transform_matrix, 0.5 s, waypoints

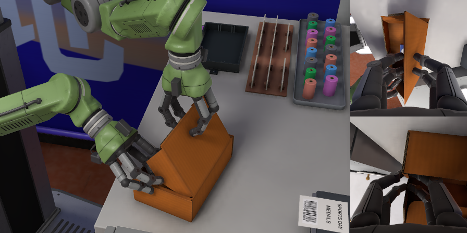R 467 -103 75, 85 -12 -52, 5 99 -16, 3, tips 18 -13 145, 18 6 145, -18 3 145, -18 -10 145. L 493 5 151, 7 0 -100, 100 -4 7, 18, tips 18 17 144, 18 -17 144, -18 -17 144, -18 16 144. Base. Camera 795 -706 805, -33 70 -63, 91 42 -1
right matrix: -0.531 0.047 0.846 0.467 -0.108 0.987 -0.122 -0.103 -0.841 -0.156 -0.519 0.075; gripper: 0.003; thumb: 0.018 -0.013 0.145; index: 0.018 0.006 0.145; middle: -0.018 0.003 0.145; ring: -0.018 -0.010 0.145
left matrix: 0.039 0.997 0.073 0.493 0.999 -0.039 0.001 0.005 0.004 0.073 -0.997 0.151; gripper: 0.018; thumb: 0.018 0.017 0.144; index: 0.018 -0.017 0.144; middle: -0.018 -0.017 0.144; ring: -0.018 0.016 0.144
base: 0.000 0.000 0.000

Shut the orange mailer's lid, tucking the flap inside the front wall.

right matrix: -0.537 0.045 0.842 0.467 -0.111 0.986 -0.123 -0.104 -0.836 -0.159 -0.525 0.077; gripper: 0.005; thumb: 0.018 -0.014 0.146; index: 0.018 0.008 0.146; middle: -0.018 0.004 0.145; ring: -0.018 -0.011 0.145
left matrix: 0.040 0.997 0.070 0.492 0.999 -0.040 0.003 0.005 0.006 0.070 -0.998 0.150; gripper: 0.024; thumb: 0.018 0.020 0.145; index: 0.018 -0.019 0.145; middle: -0.018 -0.019 0.145; ring: -0.018 0.019 0.145
